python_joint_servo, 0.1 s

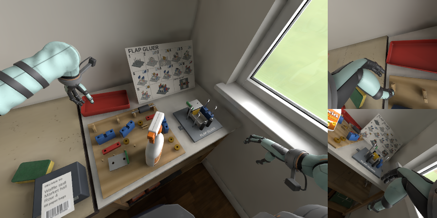R joints -67 46 47 141 75 -31 14, 235 -466 819, 18 -1 -98, 98 -8 18, 64, tips 13 1 105, 18 78 105, 4 77 105. L joints 91 34 -58 66 109 -127 146, 635 102 865, -24 -31 -92, -53 -75 39, 46, tips 12 -10 104, 18 -68 105, 4 -68 105. Torso joints 152. Base. Head -22 36. Camera 202 -34 1259, 58 -30 -76, -36 -93 9
right.servo_j([-1.168, 0.809, 0.821, 2.459, 1.305, -0.540, 0.236])
right.gripper.move(0.064)
right.move_thumb(0.013, 0.001, 0.105)
right.move_index(0.018, 0.078, 0.105)
right.move_middle(0.004, 0.077, 0.105)
left.servo_j([1.592, 0.586, -1.004, 1.150, 1.902, -2.217, 2.549])
left.gripper.move(0.046)
left.move_thumb(0.012, -0.010, 0.104)
left.move_index(0.018, -0.068, 0.105)
left.move_middle(0.004, -0.068, 0.105)
torso.move(0.152)
base.move(0.000, 0.000, 0.000)
head.move(-0.383, 0.627)

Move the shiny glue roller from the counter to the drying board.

right.move_thumb(0.013, 0.000, 0.105)
right.move_middle(0.003, 0.077, 0.106)
left.servo_j([1.574, 0.671, -0.964, 1.181, 2.076, -2.238, 2.587])
left.move_thumb(0.013, -0.010, 0.104)
left.move_index(0.018, -0.069, 0.105)
left.move_middle(0.004, -0.069, 0.105)
head.move(-0.381, 0.628)
